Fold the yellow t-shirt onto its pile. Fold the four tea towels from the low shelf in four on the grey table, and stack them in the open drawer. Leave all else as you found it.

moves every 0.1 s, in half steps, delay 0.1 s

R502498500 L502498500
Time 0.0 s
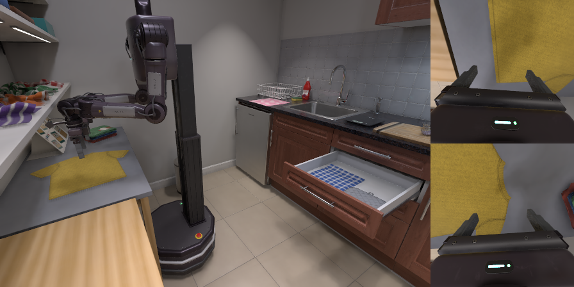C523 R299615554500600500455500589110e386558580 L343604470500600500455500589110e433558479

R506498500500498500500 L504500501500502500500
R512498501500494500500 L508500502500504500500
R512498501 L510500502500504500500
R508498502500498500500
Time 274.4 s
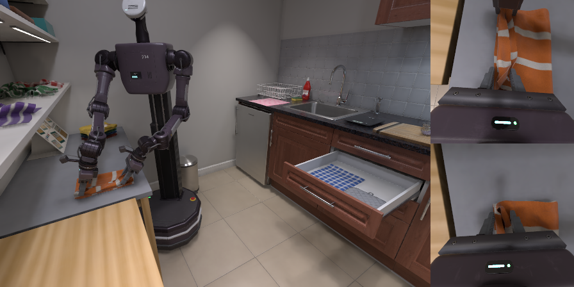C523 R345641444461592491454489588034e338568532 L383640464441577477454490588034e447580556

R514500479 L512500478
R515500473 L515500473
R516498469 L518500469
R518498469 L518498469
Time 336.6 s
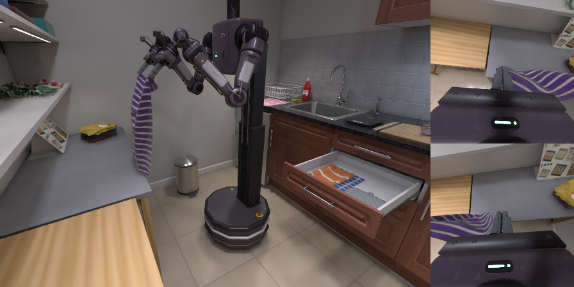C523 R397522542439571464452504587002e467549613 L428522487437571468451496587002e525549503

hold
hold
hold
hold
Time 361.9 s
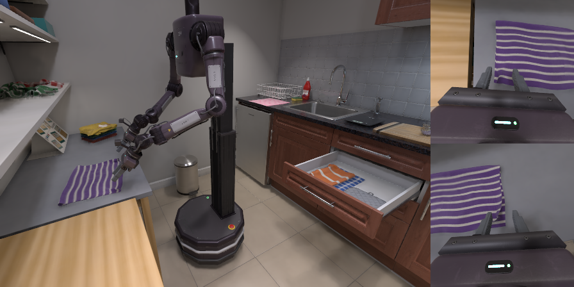C523 R353626531434571473466504594045e431553616 L381626454433571478466497594046e501553478

hold
hold
R502498500
hold
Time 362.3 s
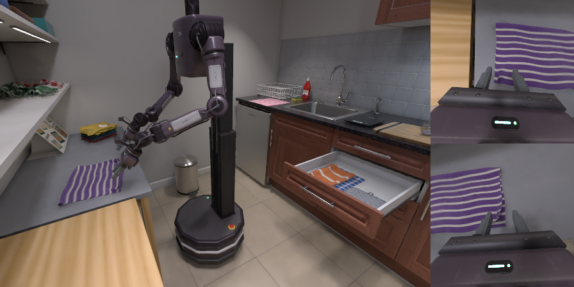C523 R353625531435571473466504594045e430553617 L381625454433571478466497594046e502553477

R503498505500502500500 L504496507500502500500
R503496511500504500500 L506496518500504500500
R505494520499508498500 L508494535500508500500
R507492529499510496500 L512492550498510500500
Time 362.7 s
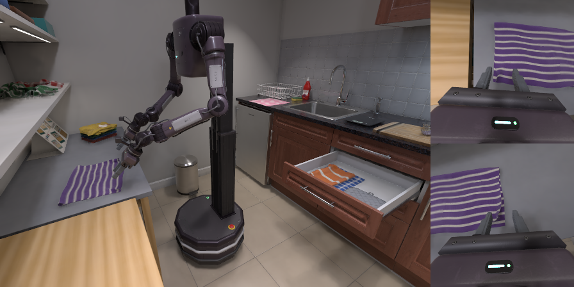C523 R353625532434571474467504594045e431553617 L381625456433571479467497594046e503553478

R511490538499514496500 L516490566498514500500
R513488545498518493500 L519486581498518500500e522498502
R514486551498518491500 L520486592498520500500e522496503
R515486555500520492500 L521486598498520500500e520498509
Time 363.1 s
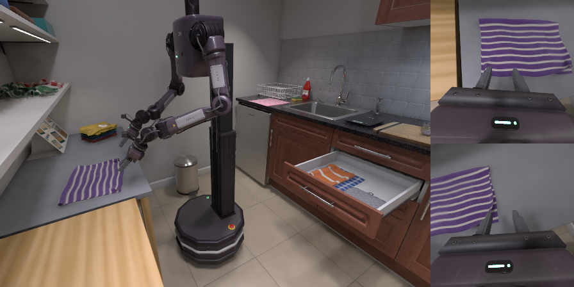C523 R355623540435573480477506597045e434552622 L384623470431571486477498597046e508553479

R517486556500522492500 L522484602499522498500
R515486555498522491500 L523484603497522497500
R515486555498522491497 L523486603496522499497
R517484556500522492500 L523486603498522500500
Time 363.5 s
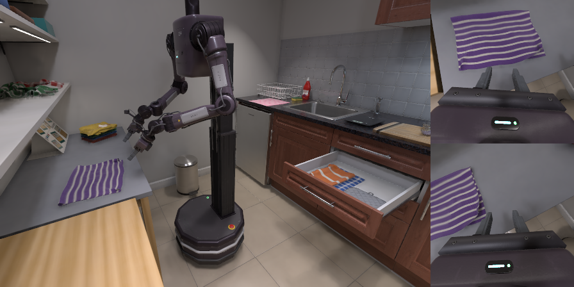C523 R358620552438578490494508599045e439550627 L389620492431572495494500600046e512553481

R517484556500520492500 L523484603498522500500
R517486556498522491500 L523484603498522500500
R517486556498522491500 L524484601499522498500
R517486556500522492500e517486521 L524484601499522498500
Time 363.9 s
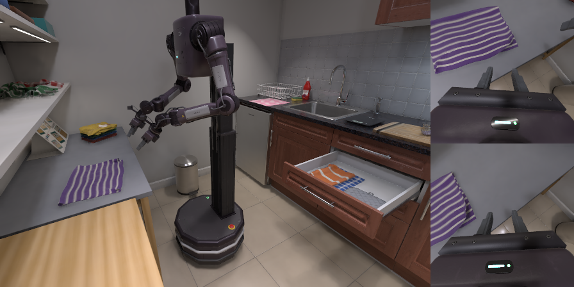C523 R361617565442582499511509599042e444547632 L393616515431572506511502599043e514553485

R517486556500522492500e517486521 L524484601498522500500
R517486554498522491500 L526486601498522500500
R517484554498520491500 L525484603498522500500
R519484554500520492500 L526484601499522498500
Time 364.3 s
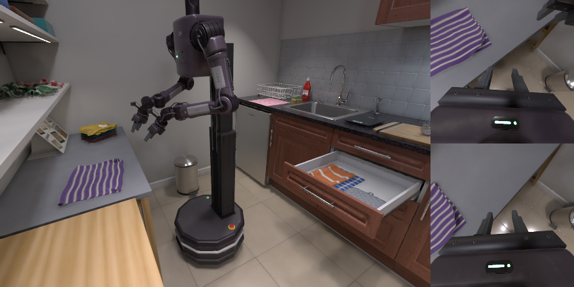C523 R365614577449586507528509596042e449544637 L398613538434573516528503596043e513554489

R520486552500522494500 L525486597499522498500
R516486550500520494500 L524486593498520500500
R514486543500518494500 L523488582498518500497
R513488536500514494500 L518488568498516500500
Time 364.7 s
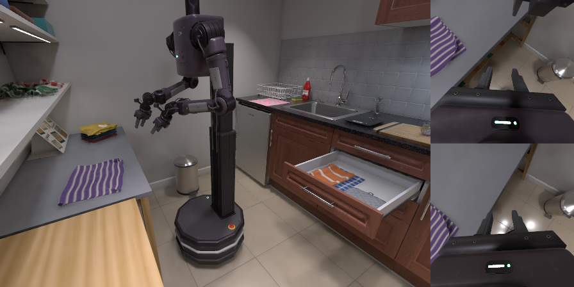C523 R368611589456589514543507590042e457542638 L403610561438574526543505590043e509555495

R512492528500512494500 L514490551498512500500
R508494518501508496500 L512492536500508500500
R507496512500504498500 L509496523500504500500
R505496505500502500500 L504498509500502500500
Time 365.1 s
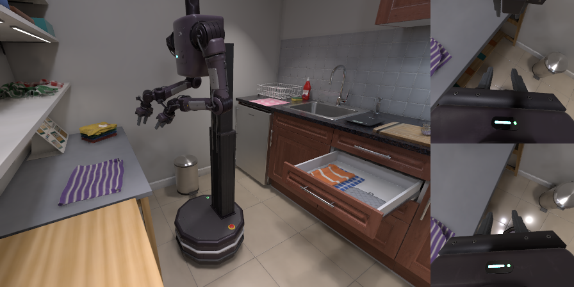C523 R370609596461590518551505586042e462542637 L406608573441575530551506586040e506555500

hold
R500498498 L502498499
hold
hold
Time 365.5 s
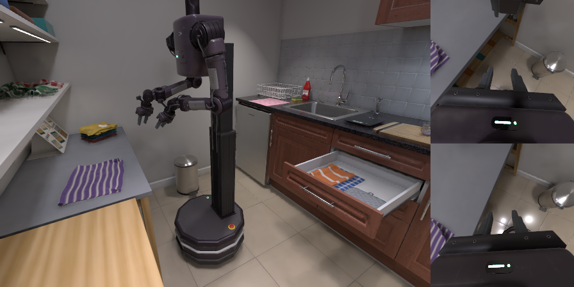C523 R370609596461591518552506585042e462542637 L406608574442575531552506585040e506555500

hold
hold
L502500499
R503498497 L503500497
L503500497
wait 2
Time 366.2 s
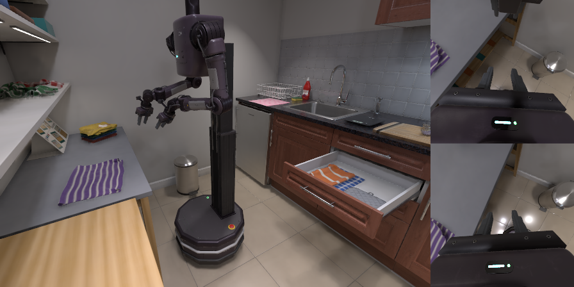C523 R370609596461591518552505585042e462542637 L406608574442575531552506585040e506555500

B501499502
B502494510
B505488520
B507482530
B510476540
